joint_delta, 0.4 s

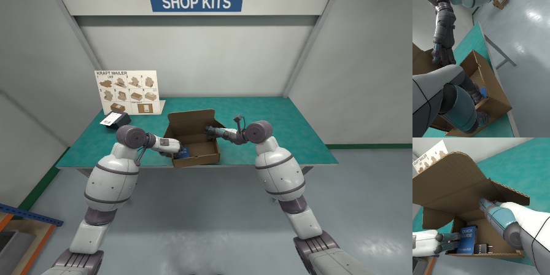R joints 36 20 -16 116 58 -83 57, 593 -1 936, -34 79 -52, 91 12 -41, 34, tips 72 128 92, 38 178 119, 7 187 129. L joints 31 24 -7 119 53 -87 -57, 603 168 863, 29 3 -96, -20 98 -4, 4, tips 21 -42 153, 30 -65 155, 6 -67 155. Torso joints 492. Base. Head 0 48. Camera 188 0 1456, 67 0 -74, 0 -100 0

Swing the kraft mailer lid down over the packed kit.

R506504527520472494560501t500500500i499500500m500504495 L588486462394539488429496t502477492i499515494m500507496 B500500500 E500499
